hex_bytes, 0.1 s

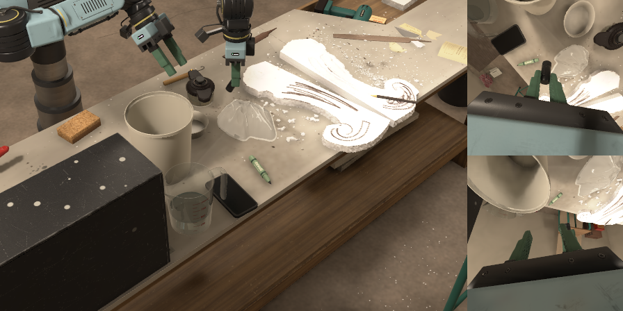R -128 923 1296, 55 76 -35, 34 18 92, 55. L 20 968 1304, 1 100 -5, 4 5 100, 18. Camera 1975, 1 69 73, 100 -1 0

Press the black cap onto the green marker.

7A886E7FF8037627818DE8A38137637D987C75AFFF
